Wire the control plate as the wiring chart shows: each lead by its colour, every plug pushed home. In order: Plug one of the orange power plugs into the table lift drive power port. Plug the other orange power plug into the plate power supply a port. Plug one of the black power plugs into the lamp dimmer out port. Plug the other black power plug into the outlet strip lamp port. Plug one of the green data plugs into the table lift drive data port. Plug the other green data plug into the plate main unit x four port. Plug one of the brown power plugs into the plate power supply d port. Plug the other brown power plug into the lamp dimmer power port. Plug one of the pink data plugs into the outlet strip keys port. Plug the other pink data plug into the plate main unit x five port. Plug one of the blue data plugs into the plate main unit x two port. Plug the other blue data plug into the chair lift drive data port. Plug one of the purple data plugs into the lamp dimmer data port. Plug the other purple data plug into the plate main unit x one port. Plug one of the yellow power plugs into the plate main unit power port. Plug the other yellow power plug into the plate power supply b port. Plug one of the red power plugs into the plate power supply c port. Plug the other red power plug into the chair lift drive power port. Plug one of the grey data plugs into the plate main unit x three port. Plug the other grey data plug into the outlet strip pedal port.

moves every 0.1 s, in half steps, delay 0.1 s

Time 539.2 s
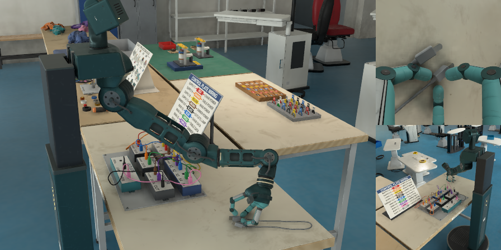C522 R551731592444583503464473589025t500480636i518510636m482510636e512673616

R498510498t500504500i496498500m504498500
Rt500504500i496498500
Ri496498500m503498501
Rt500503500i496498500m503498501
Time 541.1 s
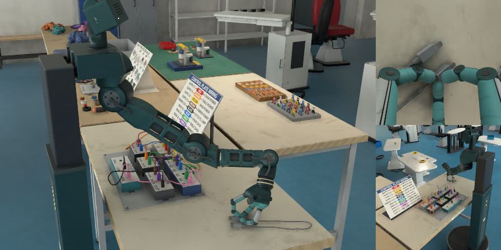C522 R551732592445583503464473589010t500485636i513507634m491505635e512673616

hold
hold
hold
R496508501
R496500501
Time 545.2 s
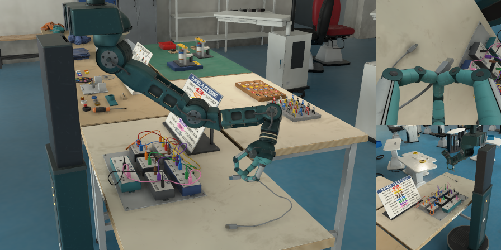C522 R550689592444583503464472589002t500489637i507504634m492504637e511639616

R501500504500500498500
R497508527499498496500
R495518553501494492500
R490526582500490488500
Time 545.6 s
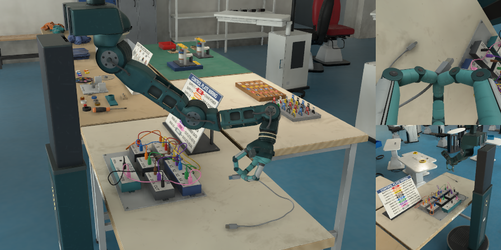C522 R550690595446584502463473589002t500489637i507504634m492504637e510640617

R485530601502488482500
R477534618501484478500
R470536627503482475500t500507496i496498498m509495494
R464536628505482473500t500506496
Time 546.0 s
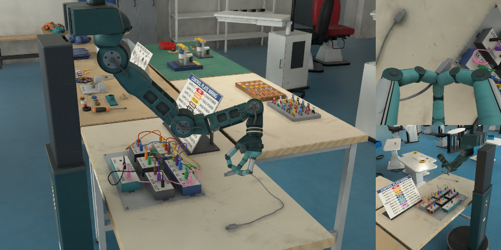C522 R547697617458591498450479584002t500489637i507504634m492504637e500653628

R460536626504482471500t500507495i495497497m510494493
R453536625504482471500t500508495i494497496m511494492
R447536622506480471500i495497496m510494492
R439540609508480471500i494497495m511493491
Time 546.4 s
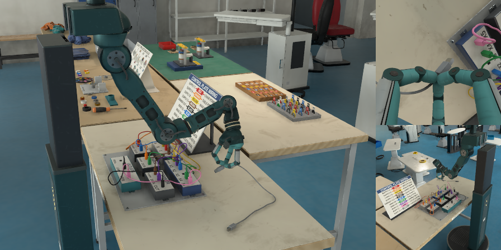C522 R538705644479598496436489576002t500489637i506504634m492504637e482665638

R435542593507482473500t500509494i493496495m513493490
R438540568505486479500
R446536547506488485500t500508494i495497496m511494491
R461534525505492491500t500507495i496498497m510494493
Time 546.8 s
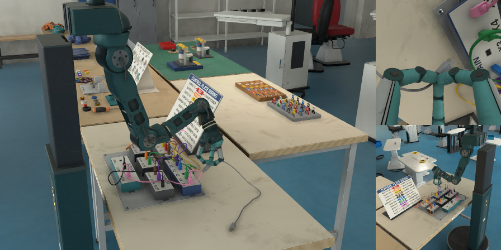C522 R526713661497600499426499567001t500489637i506503634m492505638e463672640

R475530511503496496500
R486526502
R490520497
R489504495
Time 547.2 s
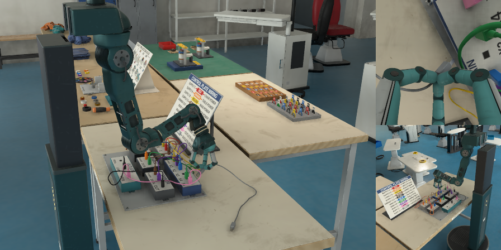C522 R521719664500600501424500565001t500489637i506503634m492505638e455674637

R485490494
R483480494
R481478492
R477482493t500506496i497498498m508495494
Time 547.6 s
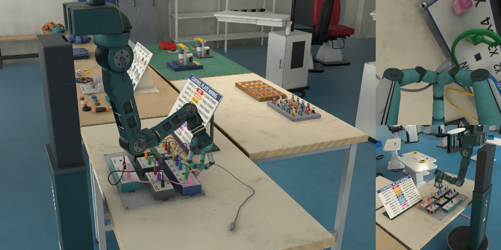C522 R518717663500600501424500565001t500489637i506504634m492505638e453675635

R473486491t500505497i498499499m507496495
R472490489
R474492489
R477496493
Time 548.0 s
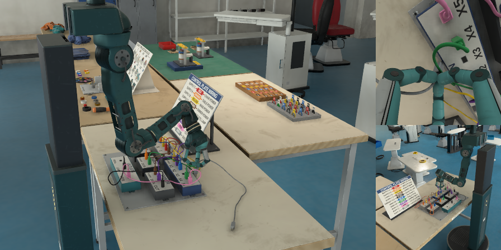C522 R512714661500600501424500565002t500489637i506504635m492505638e450675633

R483498494
R492494497
R498486498t500506496i497498498m508495494
R502478502t500505496i498499498
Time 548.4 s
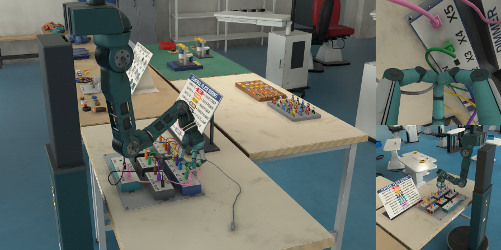C522 R510713660500600501424500565002t500489638i506504635m492505638e447676631

R502474502
R500482500
R500492500t500505497m507496495
hold
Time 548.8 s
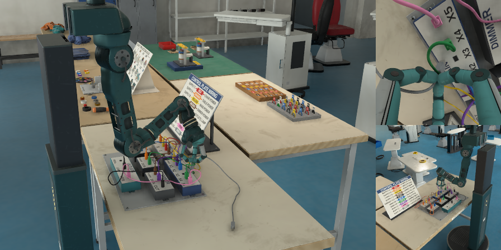C522 R510709660500600501424500565001t500490637i507504635m492504638e449676632

hold
hold
R504498501502504498500
R517488506515522492500
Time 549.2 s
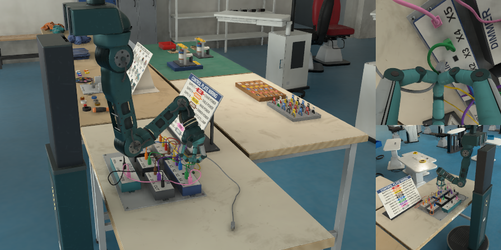C522 R510709660500600501424500565001t500490637i507504635m492504638e449676632

R532480512532542486500
R540476513542556485500
R542480513547562486500
R540484513547564488500
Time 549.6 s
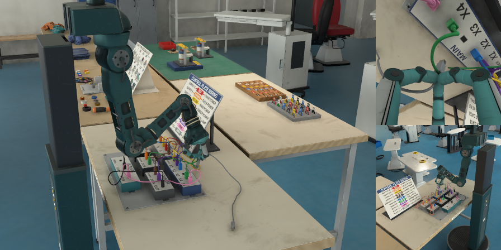C522 R517705663513597522447488584001t500490637i507504635m492504638e450675632

R534490512547566490500
R528496511546566494500
R525498509546566496500
R523500507544568498500
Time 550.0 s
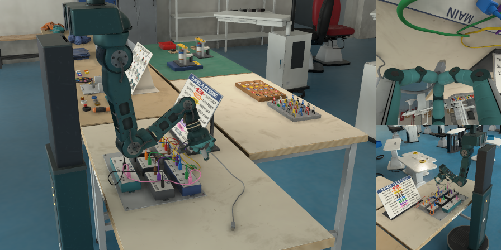C522 R524703666534584542488459591001t500490637i507504635m493504638e450676631

R519502506544568500500
R513502504543568505500
R511500505543570507500
R508500503542570511500
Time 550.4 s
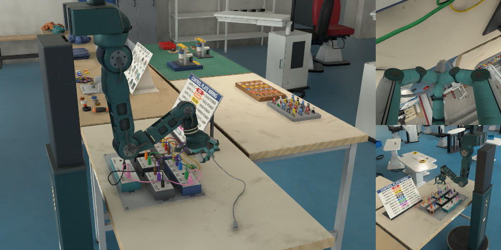C522 R528702667555571545530434568001t500490637i507504635m493504638e447676629

R504502501540570513500
R502500500538570517500
R498500500539568519500
R496498499537568522500
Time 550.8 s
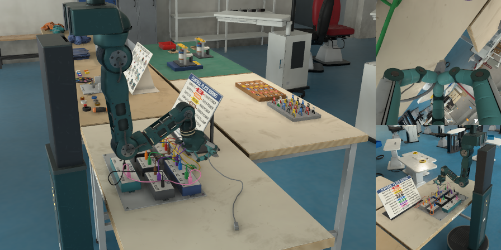C522 R530703668568566532562425523001t500490637i507504635m493504638e445676628

R492496497535570524500
R489494495534570526500
R485494496532568528500
R481494494532568530500
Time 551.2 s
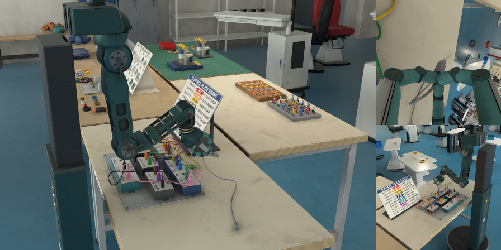C522 R528702667568572515573438471001t500490637i507504635m493504638e446676628

R479492491531568534500
R474492489531568536500
R471492492529566537500
R468492490529566537500i497498497m508495494
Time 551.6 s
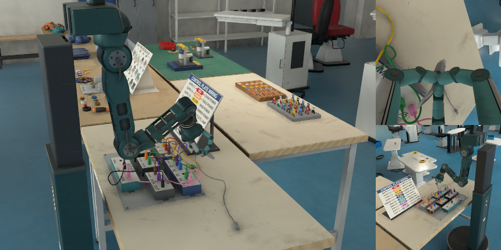C522 R522701665552585503559466427001t500490637i507504635m493504638e448676629

R466494490527566537500t500506496i496498497
R465498490527566539500i495497497m509495493
R463502491527566541500t500507495i495497496m510494492
R462506489527566541500i494497496
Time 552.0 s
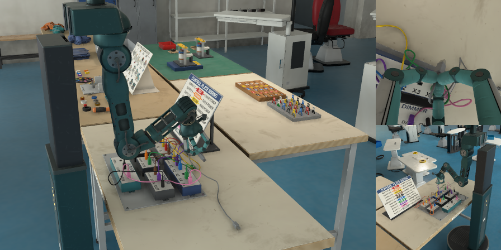C522 R514700663527596502522495403001t500490637i506504635m493504638e448676628

R460512489526564543500t500506496i496498497m509495494
R460518489524564543500t500505496m508495494
R462522487524564543500
R464526486521560542500
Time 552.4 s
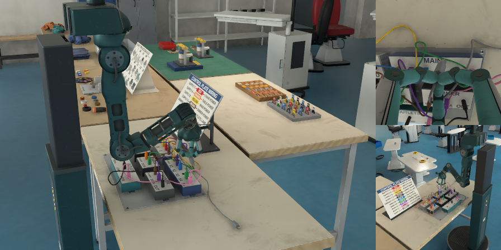C522 R506703661500599514474513404001t500490637i506504635m493504638e443676627

R468526486517552536500
R481524490509532523500
R493522495
R498514500
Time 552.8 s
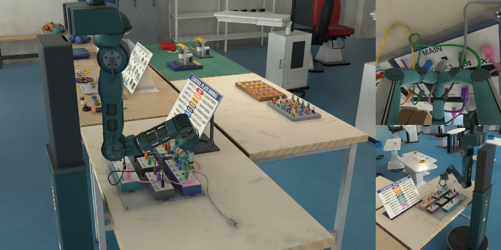C522 R500708659484595527443513419001t500490637i506504635m493504638e436676626

hold
Rt500505497i498499498m507496495
Ri497498497m508495494
Ri498499498m507496495
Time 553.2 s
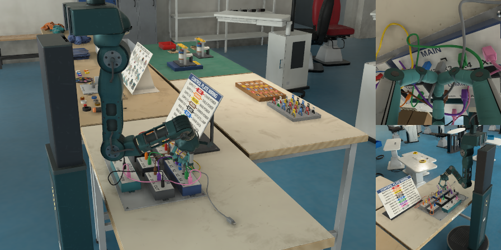C522 R500709659484595526444513418001t500490637i506504635m493504638e436676626

hold
hold
R500502498502510504500
R500502498507524507500
R500502498507524507500
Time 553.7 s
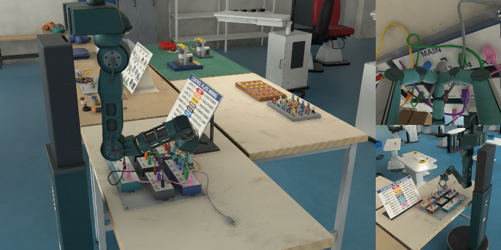C522 R500709659484595527442513420001t500490637i507504635m493504638e435676626

R500506498
hold
hold
hold
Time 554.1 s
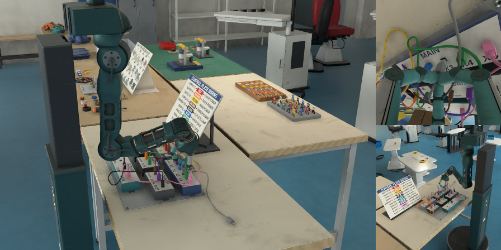C522 R500710658484594531433513427001t500490637i507504635m493504638e433676626

R498504502
R499508504
R498510502
R500510500
R500510500
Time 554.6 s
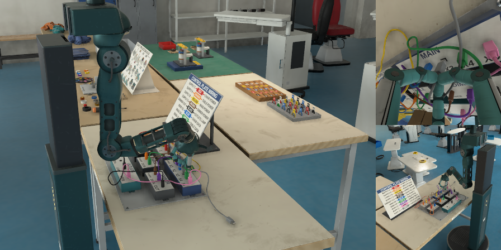C522 R499711659484594531433513427001t500490637i506504635m493504638e433676626

R500510502
R500512502
R500512500500500500500
R500512500492500497500
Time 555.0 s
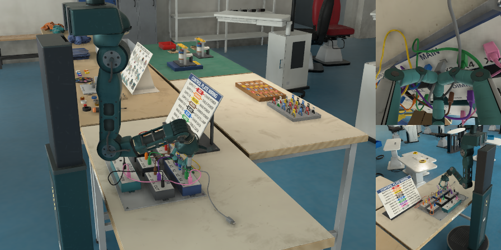C522 R500711659485594531433513427001t500490637i506504635m493504638e433676626

R498512502483500494500
R499514504479500491500
R497512504479500491500
R496512502479500491500
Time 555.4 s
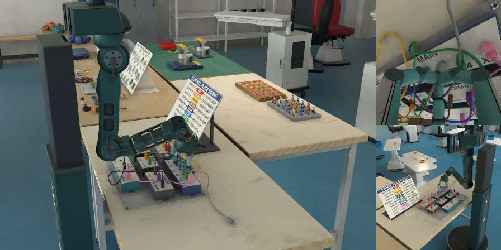C522 R500712659489597521433509426001t500490637i506504635m493504638e431676625

R496514502479500491500
R496514502479500491500
R496514502479500491500
R498512500485500494500
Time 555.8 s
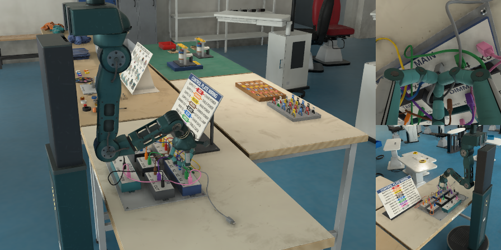C522 R500713659497600507434503425001t500490636i507504635m492504637e430675623

R498512498t500505497i497498498m509495495
Rt500506497i496498497
Ri495497497m510494494
Rt500507496m511494493
R498518496498500502500i494496496
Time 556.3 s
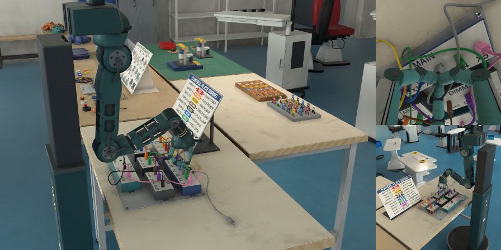C522 R499713659500600501434501425001t500490636i507504635m492505637e430675622

R495524495497500504500t500508495i493496495m512493492
R495528493m513493491
R495528495497500504500t500509495i492495494
R495530495i491495494m514492491
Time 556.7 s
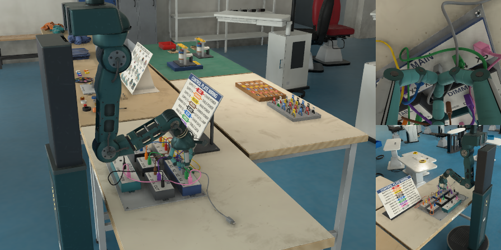C522 R499714659499600501433500425001t500490636i507504634m492505637e430675622

R493532495t500510495i491495494m514492490
Rt500510494i490494493m515491489
R494530497
Rt500511494i489493492m516491488
Rt500512493i488493491m517490487
